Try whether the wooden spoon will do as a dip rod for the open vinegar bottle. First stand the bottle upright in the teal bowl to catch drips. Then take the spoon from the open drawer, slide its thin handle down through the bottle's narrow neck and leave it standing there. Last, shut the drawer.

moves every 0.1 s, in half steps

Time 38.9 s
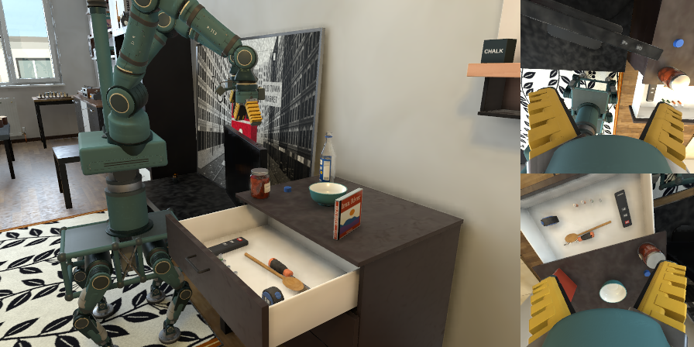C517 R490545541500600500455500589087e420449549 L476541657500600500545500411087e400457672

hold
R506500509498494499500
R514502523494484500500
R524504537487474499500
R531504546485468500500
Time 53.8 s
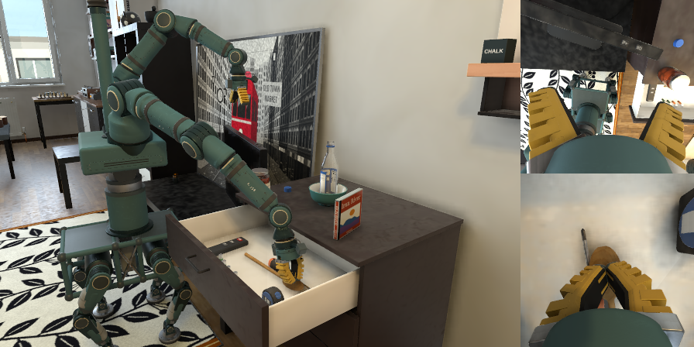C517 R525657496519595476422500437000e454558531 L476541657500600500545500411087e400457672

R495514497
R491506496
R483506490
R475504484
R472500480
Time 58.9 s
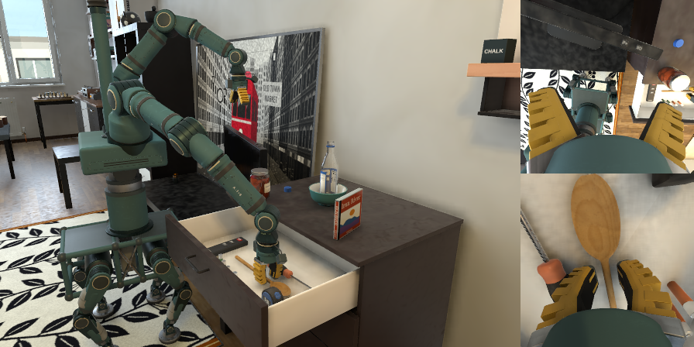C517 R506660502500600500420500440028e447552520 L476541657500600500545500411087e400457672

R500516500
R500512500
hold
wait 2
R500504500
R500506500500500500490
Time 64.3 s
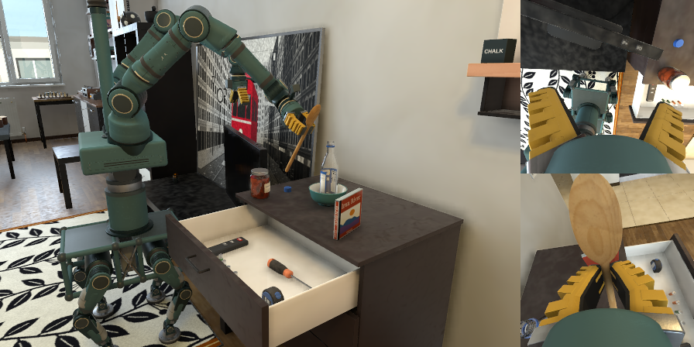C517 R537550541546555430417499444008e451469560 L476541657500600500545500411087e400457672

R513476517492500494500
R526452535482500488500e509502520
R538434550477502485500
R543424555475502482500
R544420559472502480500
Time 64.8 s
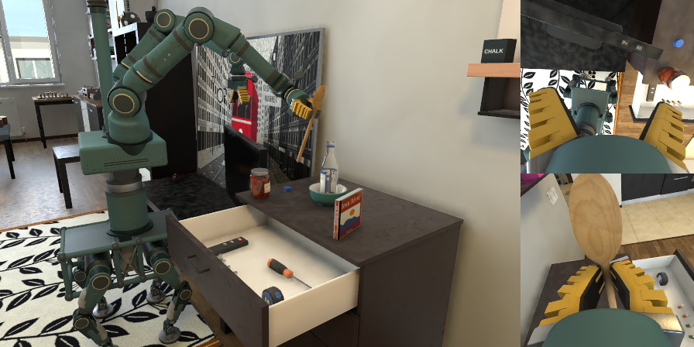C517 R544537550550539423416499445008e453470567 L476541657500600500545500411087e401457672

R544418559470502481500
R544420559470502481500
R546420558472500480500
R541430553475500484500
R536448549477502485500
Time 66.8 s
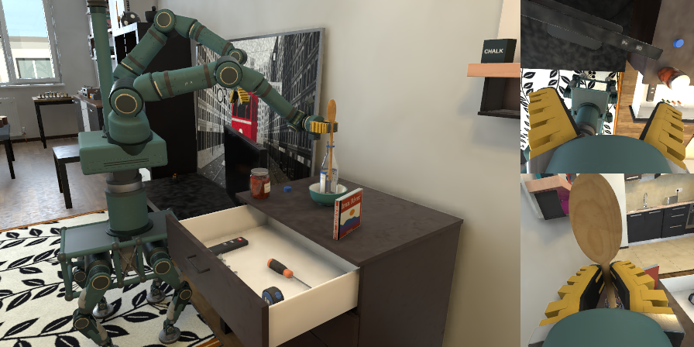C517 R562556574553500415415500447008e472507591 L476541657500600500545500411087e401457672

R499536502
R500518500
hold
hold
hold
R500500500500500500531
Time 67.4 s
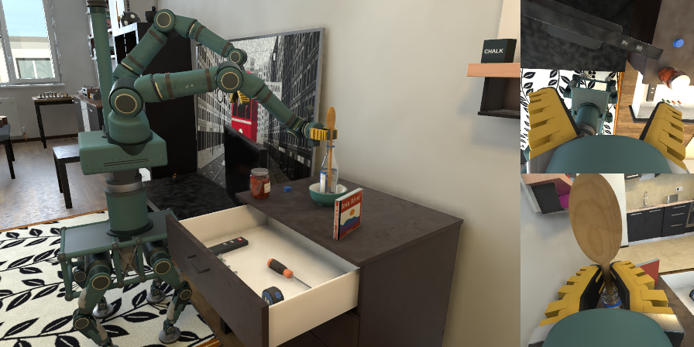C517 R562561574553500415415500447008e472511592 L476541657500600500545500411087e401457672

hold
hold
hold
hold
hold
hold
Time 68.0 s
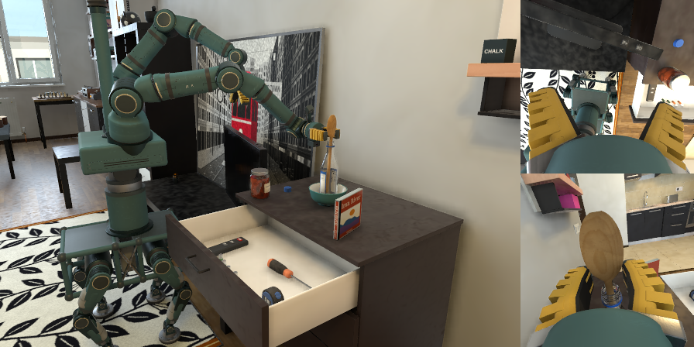C517 R562561574553500415415500447039e472511592 L476541657500600500545500411087e401457672

hold
R501508502
R500522500
R500532500
R500534500
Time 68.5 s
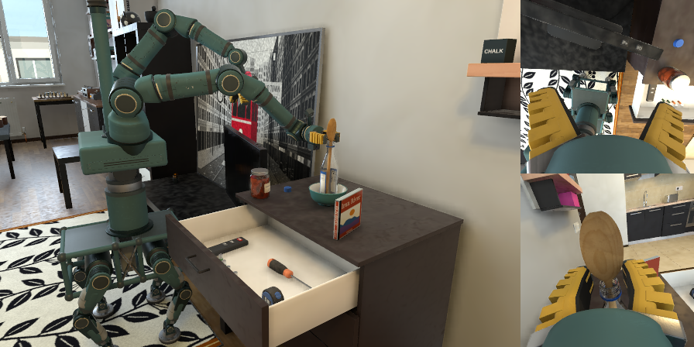C517 R562565574553500415415500447039e473514592 L476541657500600500545500411087e401457672

R500524500500500500525
R500512500
hold
hold
hold
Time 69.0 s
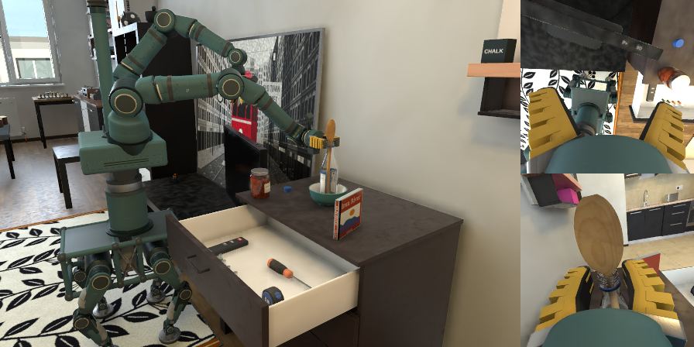C517 R562568574553500415415500447038e473517593 L476541657500600500545500411087e401457672

hold
hold
hold
hold
hold
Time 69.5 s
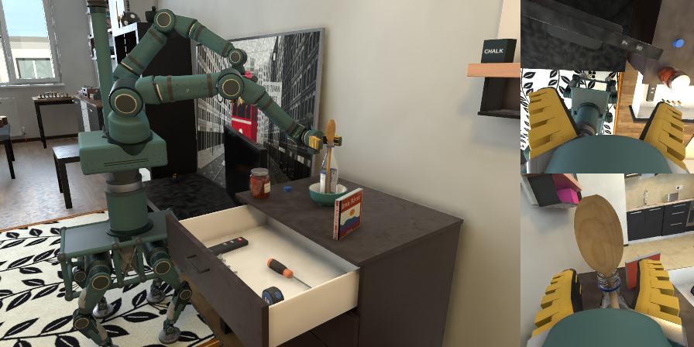C517 R562568574553500415415500447065e473517593 L476541657500600500545500411087e401457672

R484500525
R466500552
R454500570501500502500e493478527
R449502567502498506500e494474522
R450508532502496516500e492458500
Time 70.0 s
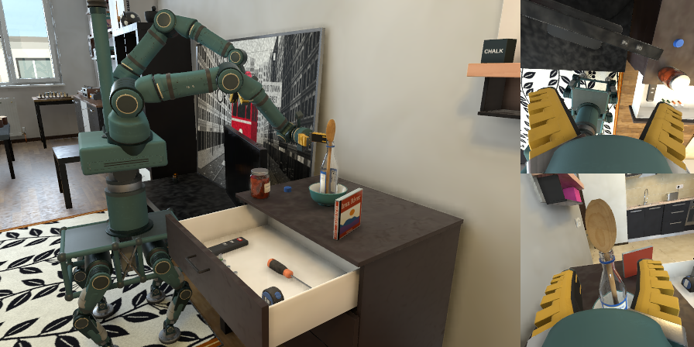C517 R552569588554502416416498446065e471512598 L476541657500600500545500411087e401457672

R454512491503492528500
R456516458507490535500
R458518443510490537500
R455520433514492536500
R452520430516494535460
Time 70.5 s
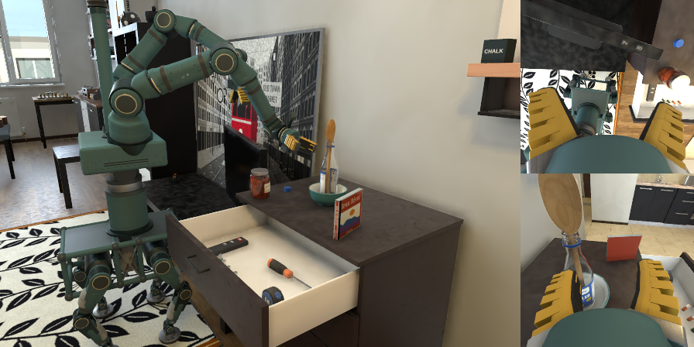C517 R540573575557527422425477437065e468495586 L476541657500600500545500411087e400457672

R449522425519496534460e480448423
R448524421521498534460e477454419
R447524417525500531500
R442524412526502528460
R439526411527504524471
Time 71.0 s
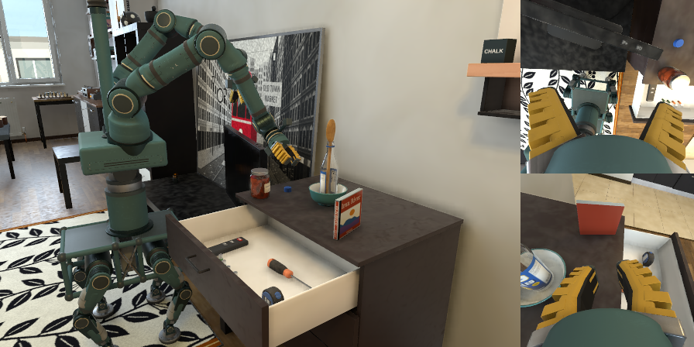C517 R524580553545558432434471431021e462482566 L476541657500600500545500411087e400457672

R439528409529506523500
R442526412530506519500
R439526411531508515500
R439526411530508513500e462484434
R441526410529510509500e462488435
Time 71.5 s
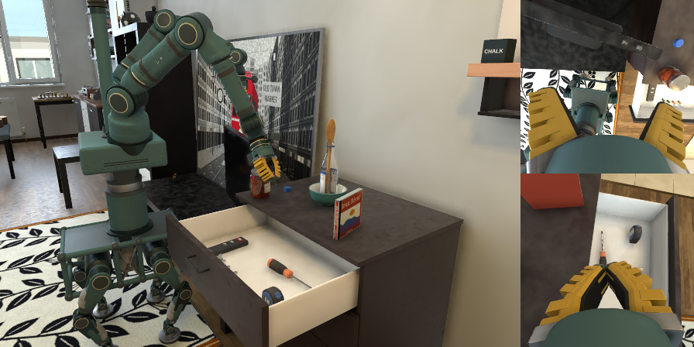C517 R508587528531581450433481428000e451475548 L476541657500600500545500411087e400457672

R441526410529510507500e462492444
R439526411528510505500e463496448
R442524412527510501500
R441524408526512497500
R441526410523512494500
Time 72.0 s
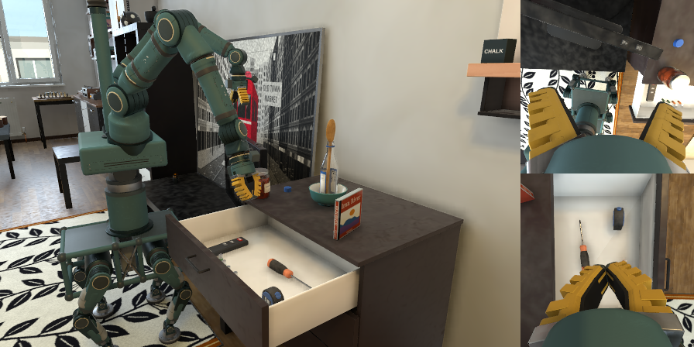C517 R492594503526591469426498433000e442475533 L476541657500600500545500411087e400457672

R437526409523512494500
R440526413522510490500
R441524410519508487500
R439526409517508487500
R441528410517506485500
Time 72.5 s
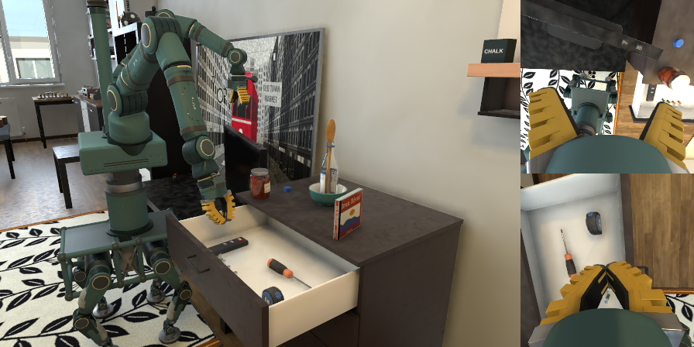C517 R475602479534593484421518441000e434481520 L476541657500600500545500411087e400457672

R445534415514504482500
R445546417513504480500
R451564426513500480500
R461582440513496478500
R475596459514492474500
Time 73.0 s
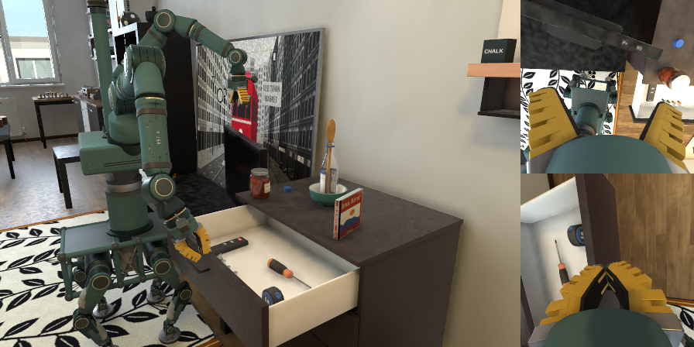C517 R462619459551586496427540445000e425500503 L476541657500600500545500411087e400457672

R488602476513488472500e460626451
R496598491509486473500e461626463
R501590498507486473500e465620476 Le502500499
R502568501505488478500
R503546503502492485500
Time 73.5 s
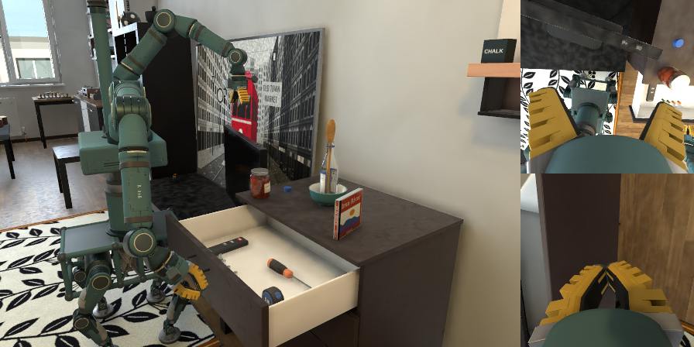C517 R461641457568572510445560441000e416532495 L476541657500600500545500411087e400457672

R503524503
R502508501501500498500
hold
R500500500500500500500
R502500501
R515500510
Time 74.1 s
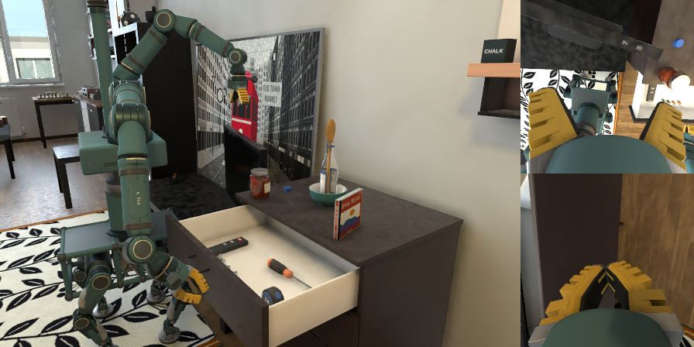C517 R461643457570571511447561441000e415536495 L476541657500600500545500411087e401457672

R528500520
R530500521
R527500516
R523500515
R521500515
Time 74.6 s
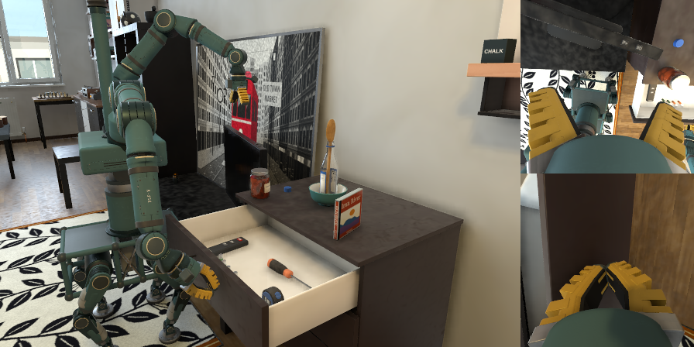C517 R468643462570571511447561441000e419535496 L476541657500600500545500411087e400457672

R523500515
R525500516
R535500522
R543500528
R555500537
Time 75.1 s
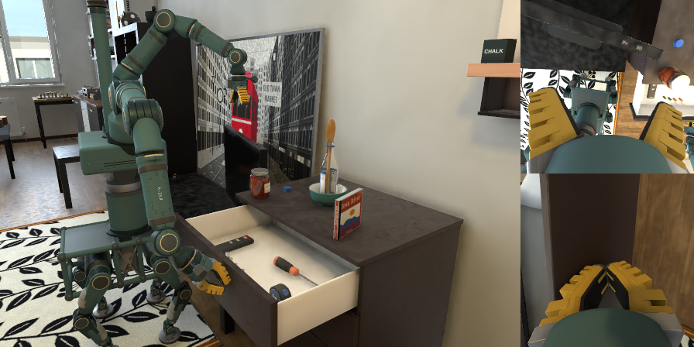C517 R476643467570571511447561441000e423534498 L476541657500600500545500411087e400457672

R566500545e526496514
R573500549
R573500549
R573500549
R573498549
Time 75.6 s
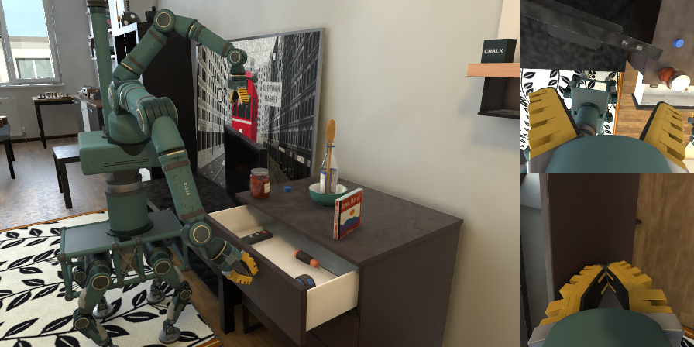C517 R495643480570571511447561441000e432534503 L476541657500600500545500411087e400457672

R571498550
R573500549
R573500551e534514526
R570500548e532512529
R565500543e532516529
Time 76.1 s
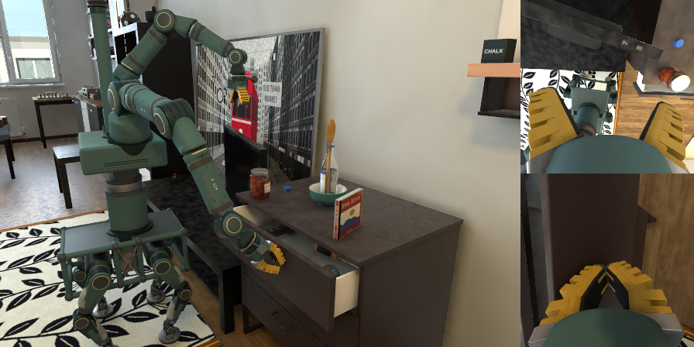C517 R514643493570571511447561441000e442537511 L476541657500600500545500411087e400457672

R563498541
R552500534
R543500528
R530500521
R525500518
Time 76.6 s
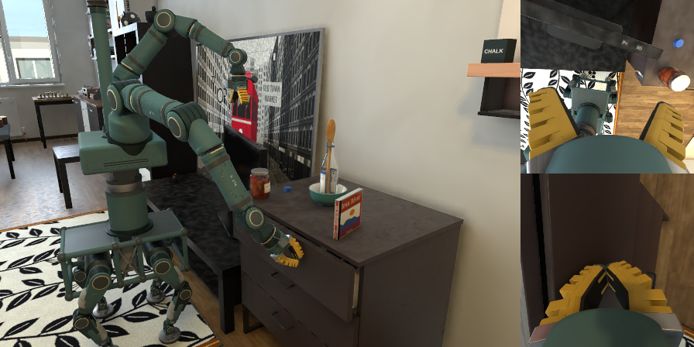C517 R528643502570571511447561441000e449540518 L476541657500600500545500411087e401457672

R523500515
R523500515
R521500515
R518500514
R510500508
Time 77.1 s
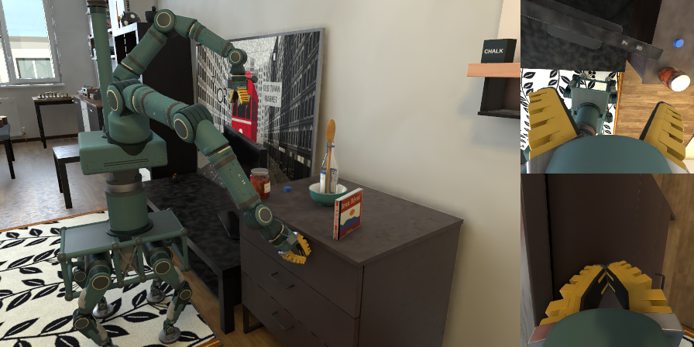C517 R533643506570571511447561441000e452542522 L476541657500600500545500411087e401457672

hold
hold
R484494488
R459486470
R434474453e460454451
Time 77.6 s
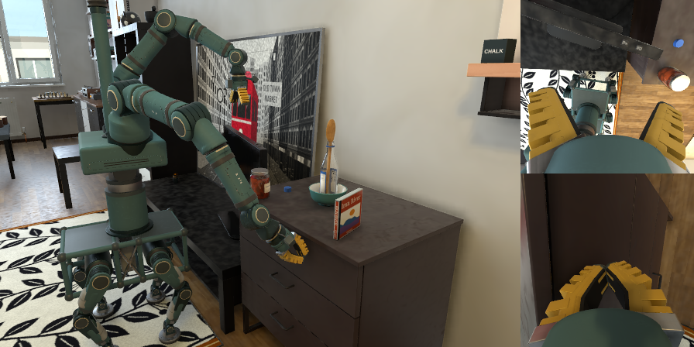C517 R529642503570571511447561441000e450539519 L476542657500600500545500411087e401457672

R427462451500500500540e455444448
R432458456500500500540
R440462460500498500540
R450470468500500500540
R467480478502500499540
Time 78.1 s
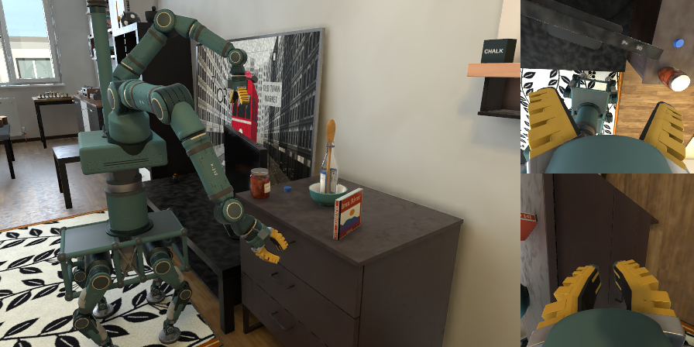C517 R512632492570571510447561441031e440525508 L476541657500600500545500411087e401457672

R482490488500500500540
R495496497500500500539
hold
hold
hold
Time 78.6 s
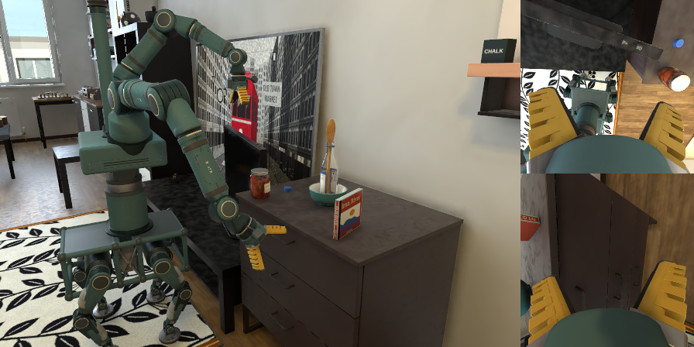C517 R510630490570570511447561441087e439523507 L476541657500600500545500411087e401457672

hold
hold
hold
hold
hold
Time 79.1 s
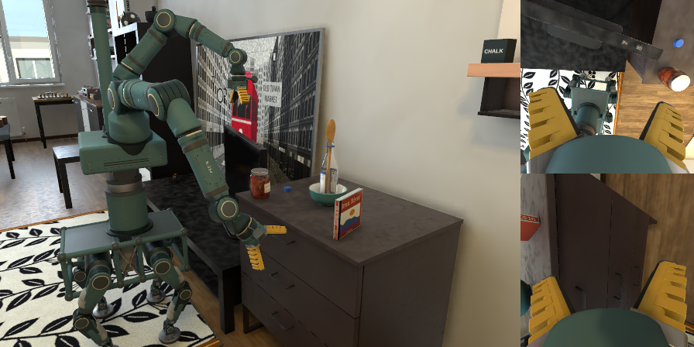C517 R510630490570570511447561441087e439523507 L476541657500600500545500411087e401457672

hold
hold
hold
hold
hold
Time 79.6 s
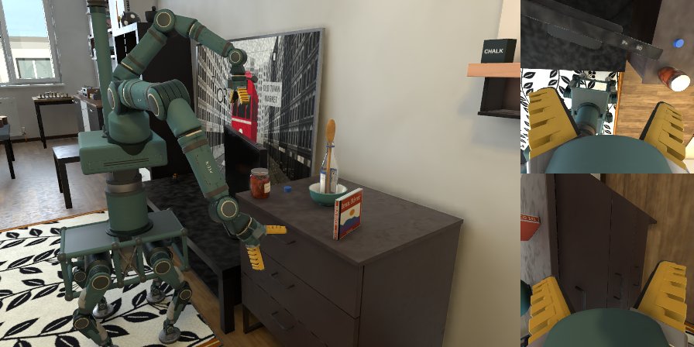C517 R510630490570570511447561441087e439523507 L476541657500600500545500411087e401457672

done
